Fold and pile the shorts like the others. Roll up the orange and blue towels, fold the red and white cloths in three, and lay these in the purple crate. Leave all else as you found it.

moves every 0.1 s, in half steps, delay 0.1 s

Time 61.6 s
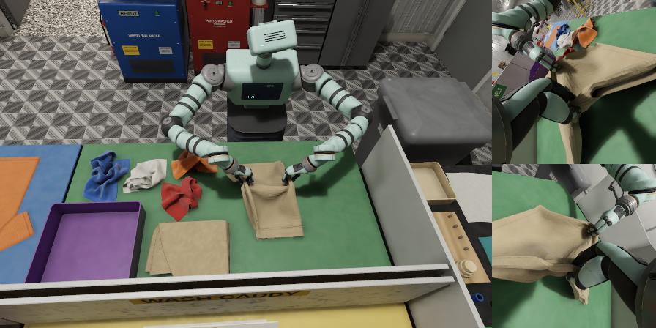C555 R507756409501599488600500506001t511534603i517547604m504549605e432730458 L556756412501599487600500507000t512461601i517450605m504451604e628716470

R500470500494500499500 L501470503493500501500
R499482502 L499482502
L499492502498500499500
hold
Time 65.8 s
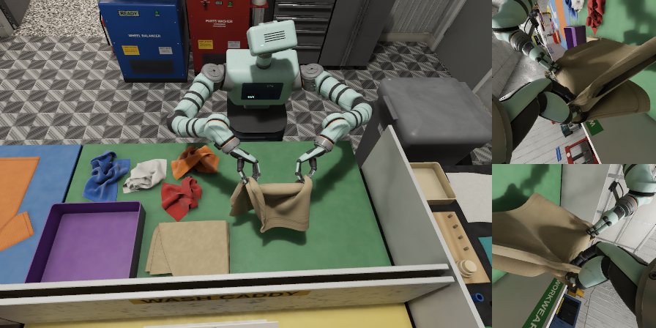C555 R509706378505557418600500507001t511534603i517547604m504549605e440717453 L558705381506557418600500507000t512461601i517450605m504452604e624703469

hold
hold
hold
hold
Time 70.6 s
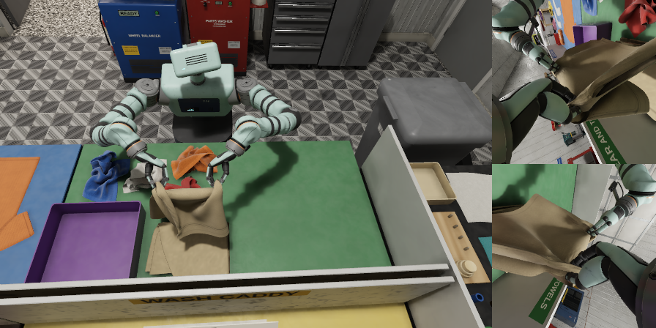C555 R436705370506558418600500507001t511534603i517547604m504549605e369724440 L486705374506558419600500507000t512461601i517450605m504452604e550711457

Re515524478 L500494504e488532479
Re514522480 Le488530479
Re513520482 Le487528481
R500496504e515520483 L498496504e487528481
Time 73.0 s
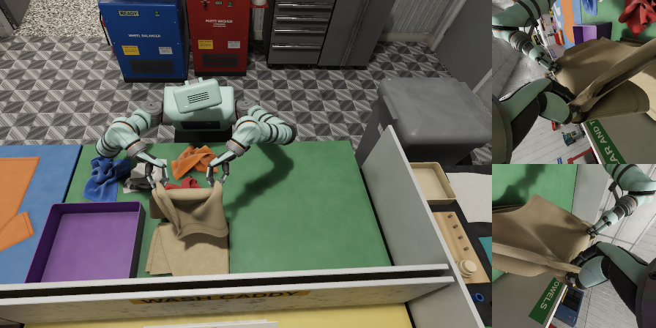C555 R436705370506557418600500507001t511534603i517547604m504549605e373732432 L486705374506557418600500507000t512461601i517450605m504452604e547723449

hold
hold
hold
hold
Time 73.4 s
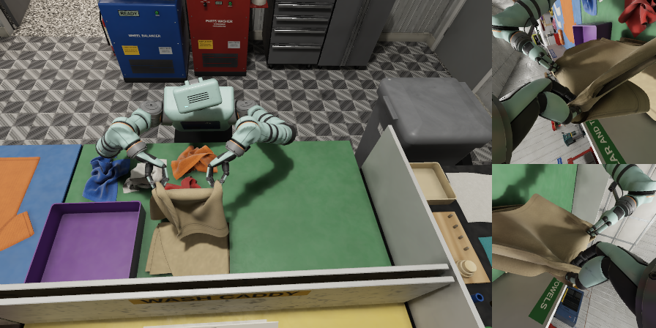C555 R436705370506557418600500507001t511534603i517547604m504549605e373732432 L486705373506557418600500507000t512461601i517450605m504452604e547723449

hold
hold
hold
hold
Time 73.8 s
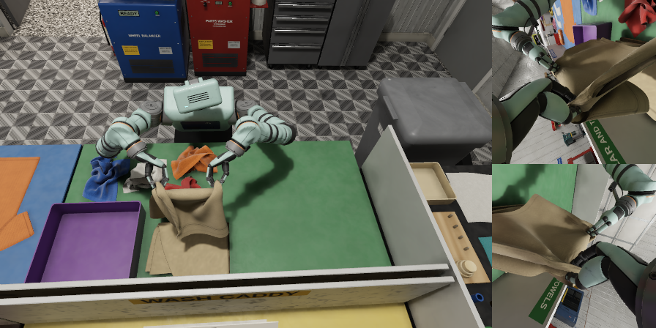C555 R436705370506557418600500507001t511534603i517547604m504549605e373732432 L486705373506557418600500507000t512461601i517450605m504452604e547723449

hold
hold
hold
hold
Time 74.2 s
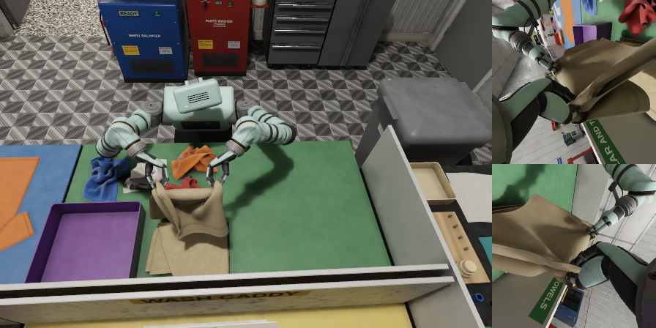C555 R436705370506557418600500507001t511534603i517547604m504549605e373732432 L486705373506557418600500507000t512461601i517450605m504452604e547723449

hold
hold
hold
R501496494496500500500 L499496493496500500500
R500498482494500499500 L500498482494500499500
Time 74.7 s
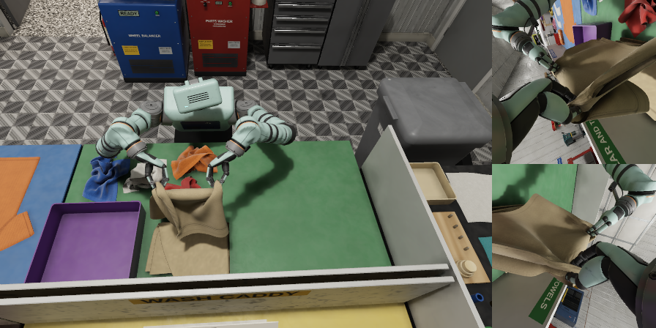C555 R436705370506557418600500507001t511534603i517547604m504549605e373732432 L486705373506557418600500507000t512461601i517450605m504452604e547723449

R500500476492500498500 L501500474492500498500
R500500471491500500500 L500498471491500500500
R499498469489500499500 L499498469489500499500
R500498467487500499500 L500498467487500499500
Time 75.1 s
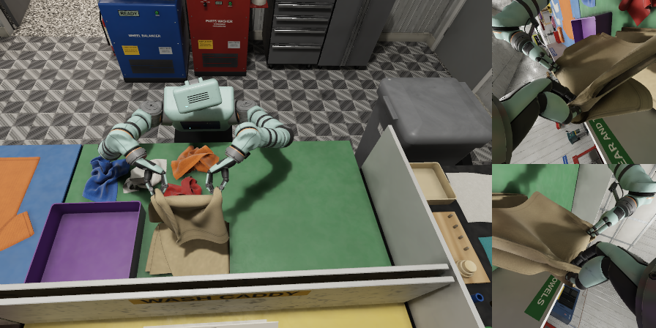C555 R436706363506552415600500507001t511534603i517547604m504549605e375734431 L486706367506552415600500507000t512461601i517450605m504452604e545724447

R501500465487502499500 L501500465487500500500
R501502461487502499500 L501502461487500500500
R500504458487500500500 L502502459487500500500
R500504458485500499500 L500504458485500499500
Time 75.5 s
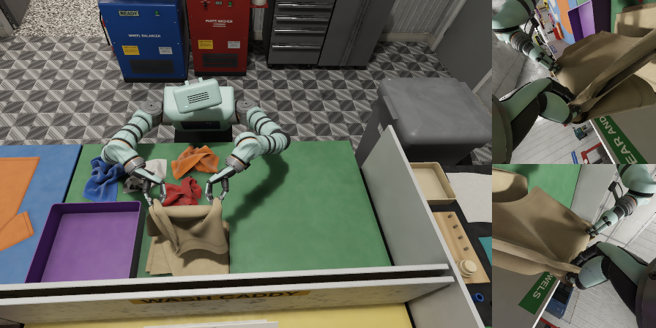C555 R437707354506544411600500507001t511534603i517547604m504549605e378736429 L486706357506544411600500506000t512461601i517450605m504452604e542727444

R500502458485500499500 L502504459485498499500
R502504459485500499500 L502504459485498499500
R502504459486502498500 L502504459485500499500
R502506459486502498500 L503506457483500499500
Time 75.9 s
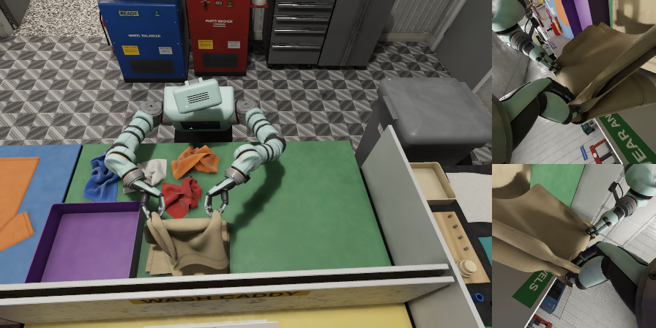C555 R437708344507535406600500507001t511534603i517547604m504549605e382738428 L486708347506535406600500507000t512461601i517450605m504452604e537730441

R504508460483500499500 L502508459483500499500
R504510460480500500500 L503508461483500499500
R502512463482502500500 L504510462481500498500
R501512465483502499500 L502512463482500500500
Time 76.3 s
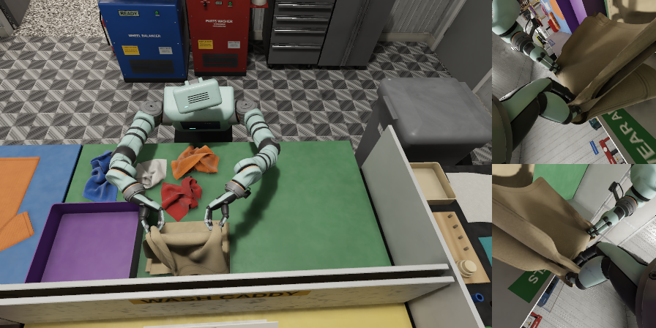C555 R438711333507523403600500507001t511534603i517547604m504549605e387741427 L487710337506523403600500506000t512461601i517450605m504452604e532734438

R503512466483500499500 L500512467482498500500
R501512470485500499500 L501514470485498499500
R501512474486500498500 L504512473485500499500
R502512477487500499500 L501510478487500499500
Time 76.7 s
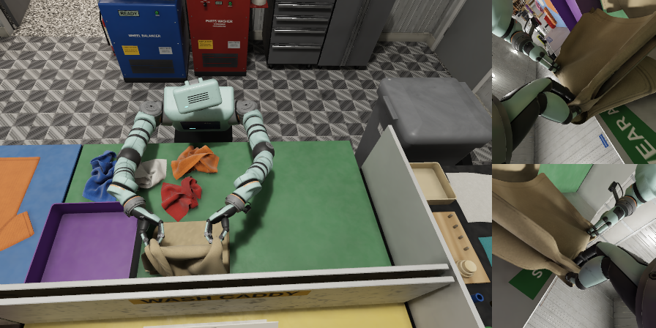C555 R438714325507512401600500507001t511534603i517547604m504549605e392743426 L487713328506512401600500506000t512461601i517450605m504452604e526738436

R500510480489500499500 L502510481489500499500
R502506486489500499500 L500508487489500499500
R500502496 L499504497
hold
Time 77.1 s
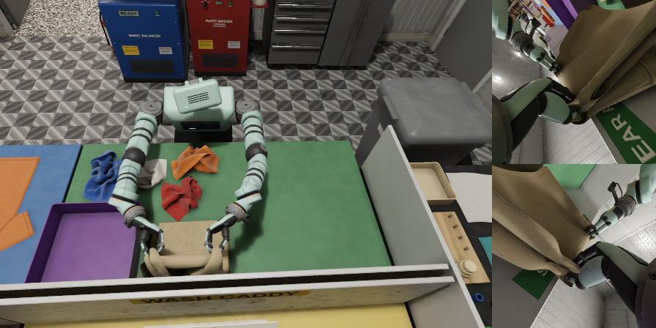C555 R439716319507504400600500508001t511534603i517547604m504549605e397742426 L488716322506504400600500506000t512461601i517450605m504452604e519738435

hold
hold
hold
L500498509
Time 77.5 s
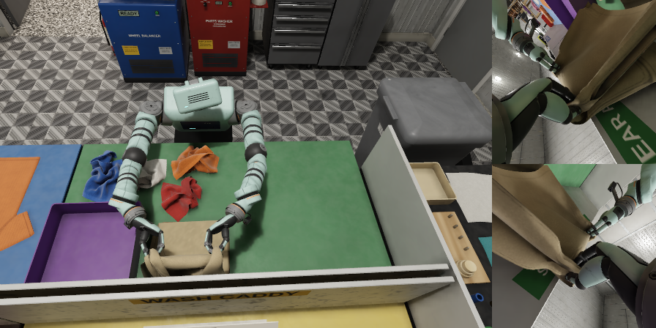C555 R439716319507504400600500507001t511534603i517547604m504549605e398741426 L488716322506504400600500506000t512461601i517450605m504452604e518738435

hold
hold
R499508511 L501506512
R499520511 L501518512
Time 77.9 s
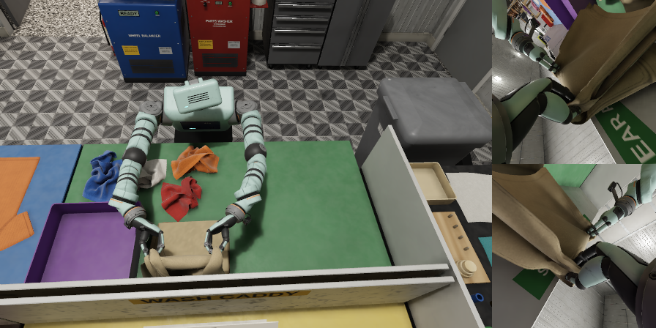C555 R439716319507504400600500507001t511534603i517547604m504549605e397741426 L488716322506504400600500506000t512461601i517450605m504452604e518738435

R499526511 L501526512
R500526513 L500526513
R499522517 L500522518
R497516521500500500500 L501518522500500500500
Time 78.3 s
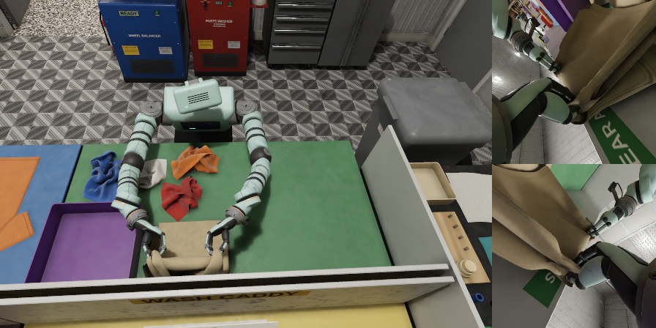C555 R439723320507504400600500507001t511534603i517547604m504549605e394749425 L488722323506504400600500506000t512461601i517450605m504452604e524744434

R497512530504500500500 L496512531504500502500e535514505
R498510537506500501500 L497508539506500501500
R497506543506500501500 L498506546506500501500
R498506547506500501500 L497508549506500501500
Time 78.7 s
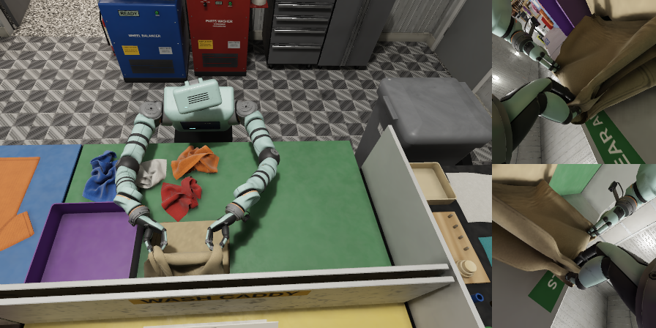C555 R438726326507507400600500507001t511534603i517547604m504549605e387756425 L487726329507507400600500507000t512461601i517450605m504452604e533748436

R498508547506500501500 L498510547507500499500
R497510543509500500500e470514508 L497510543509500500500
R496512540509500500500 L496510540509502500500
R497512539509498500500 L497510539509502500500
